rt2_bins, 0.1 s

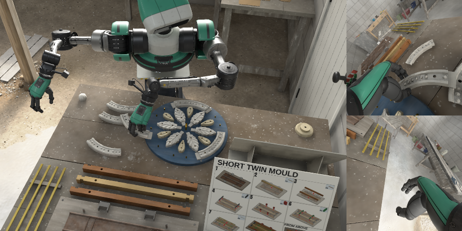R 400 -535 123, -1 0 -100, 77 -63 -1, 46, tips 15 16 124, 24 77 125, 6 77 125, -9 40 66, -21 39 59. L 514 -129 72, -1 -2 -100, -82 57 0, 29, tips 15 -24 124, 24 -68 126, 7 -68 125, -10 -41 58, -21 -40 53. Base. Camera 1579 -47 1309, -68 5 -73, 5 100 1

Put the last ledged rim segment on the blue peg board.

0 128 128 128 128 128 128 131 128 128 128 128 128 128 128 128 128 128 128 128 128 128 128 134 141 128 127 130 106 217 128 128 128 128 128 128 128 128 128 128 128 128 128 127 127 128 128 128
